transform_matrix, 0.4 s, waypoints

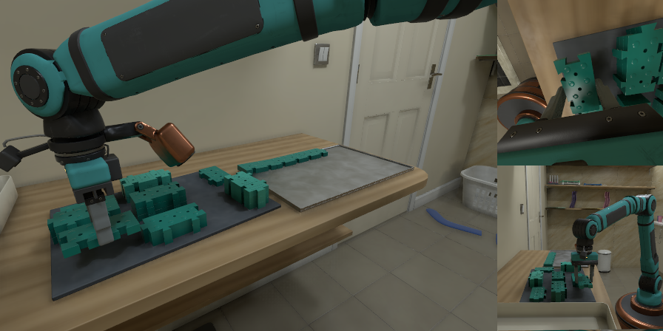R 620 502 72, 0 0 -100, 100 5 0, 55. Camera 177 508 316, 77 -52 -36, -57 -82 -2
matrix: -0.049 0.999 -0.003 0.620 0.999 0.049 -0.003 0.502 -0.003 -0.003 -1.000 0.072; gripper: 0.055

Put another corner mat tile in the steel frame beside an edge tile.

matrix: -0.028 1.000 -0.005 0.651 1.000 0.028 0.001 0.351 0.001 -0.005 -1.000 0.091; gripper: 0.045
